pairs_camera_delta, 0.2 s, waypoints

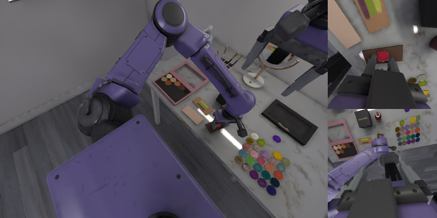R 243 -78 305, 0 49 87, 62 68 -39, 94. L 262 78 623, 0 49 87, 100 -5 2, 35. Camera 599, 0 -49 -87

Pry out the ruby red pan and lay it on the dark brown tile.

R: position x=+0 y=+0 z=+0 | L: position x=+0 y=+0 z=+0 grip=+15
